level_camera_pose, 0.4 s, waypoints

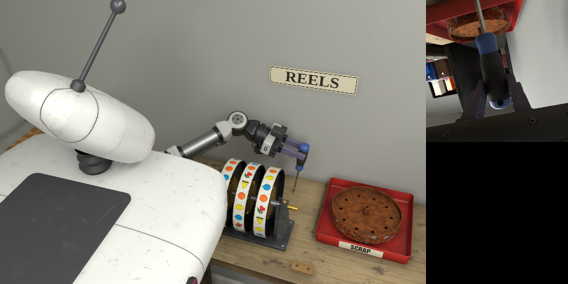R 232 821 1008, 88 27 -38, 40 0 92, 32. Base. Camera 1009, -3 60 80, 100 6 0
R558705502588527462540500592032 B500500500

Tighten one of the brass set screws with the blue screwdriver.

R556708503591517462538500592026 B500500501
